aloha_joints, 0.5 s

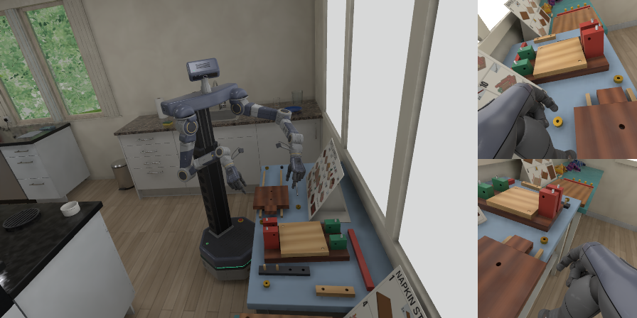R joints 89 10 -114 120 -21 -81 79, 450 -145 106, 34 30 -89, 71 -70 3, 43, tips 15 7 125, 16 86 126, 6 43 74, -10 40 66, -21 39 60. L joints 22 75 -89 56 96 -44 2, 636 20 127, -17 -30 -94, -87 50 -1, 43, tips 15 -7 125, 15 -87 126, 6 -43 74, -10 -40 66, -22 -39 60. Torso joints 659. Base. Camera 1424 -927 887, -71 56 -43, 66 74 -13
[0.382, 1.307, -1.549, 0.972, 1.668, -0.767, 0.039, 0.45, 0.015, -0.007, 0.125, 0.015, -0.087, 0.126, 0.006, -0.043, 0.074, -0.010, -0.040, 0.066, -0.022, -0.039, 0.060, 1.552, 0.183, -1.998, 2.094, -0.363, -1.408, 1.385, 0.45, 0.015, 0.007, 0.125, 0.016, 0.086, 0.126, 0.006, 0.043, 0.074, -0.010, 0.040, 0.066, -0.021, 0.039, 0.060, 0.659, 0.000, 0.000, 0.000]

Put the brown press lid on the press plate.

[0.268, 1.203, -1.380, 0.648, 1.853, -0.970, -0.580, 0.45, 0.015, -0.007, 0.124, 0.015, -0.087, 0.126, 0.006, -0.043, 0.075, -0.010, -0.040, 0.066, -0.021, -0.039, 0.060, 1.491, 0.160, -2.087, 1.957, -0.507, -1.384, 1.694, 0.45, 0.015, 0.007, 0.125, 0.016, 0.086, 0.126, 0.006, 0.043, 0.074, -0.010, 0.040, 0.067, -0.021, 0.039, 0.060, 0.659, 0.000, 0.000, 0.000]
